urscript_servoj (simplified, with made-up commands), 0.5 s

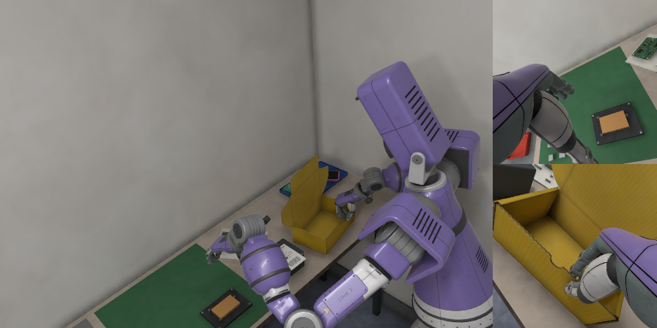R joints 8 54 -17 124 30 -60 30, 378 -249 70, 0 0 -100, 98 19 0, 0, tips 16 41 124, 21 54 125, 4 51 125, -13 48 120. L joints 51 54 -17 112 51 -90 28, 492 310 281, 0 0 -100, -100 0 0, 96, tips 15 12 123, 21 -106 124, 4 -106 125, -13 -107 122. Torso joints 512. Base. Camera -221 1036 1291, 53 -65 -55, -82 -56 -13
right: servoj([0.1359, 0.9375, -0.3038, 2.1648, 0.5165, -1.0478, 0.5249])
right: rq_move(255)
right: set_thumb([0.016, 0.041, 0.124])
right: set_index([0.021, 0.054, 0.125])
right: set_middle([0.004, 0.051, 0.125])
right: set_ring([-0.013, 0.048, 0.120])
left: servoj([0.8954, 0.9431, -0.3047, 1.9570, 0.8856, -1.5741, 0.4870])
left: rq_move(0)
left: set_thumb([0.015, 0.012, 0.123])
left: set_index([0.021, -0.106, 0.124])
left: set_middle([0.004, -0.106, 0.125])
left: set_ring([-0.013, -0.107, 0.122])
set_torso([0.512])
set_base([0.000, 0.000, 0.0000])

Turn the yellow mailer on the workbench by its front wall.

right: servoj([0.3354, 1.0548, -0.4438, 1.9640, 0.9641, -0.8492, 0.0081])
right: set_thumb([0.016, 0.061, 0.115])
right: set_index([0.020, 0.041, 0.119])
right: set_middle([0.004, 0.048, 0.123])
right: set_ring([-0.012, 0.047, 0.120])
